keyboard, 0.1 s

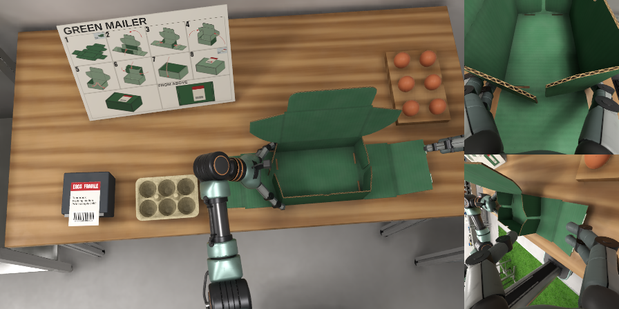R 514 1168 371, -71 70 4, 68 68 27, 78, tips 0 -48 145, 12 47 147, -12 47 147. L 128 1291 330, 75 65 8, 6 5 -100, 126, tips 0 86 139, 12 -86 138, -12 -81 142. Base. Camera 1322, 0 96 29, 100 0 0

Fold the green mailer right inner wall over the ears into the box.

R> d4 f19 s2 k4 e1 j2
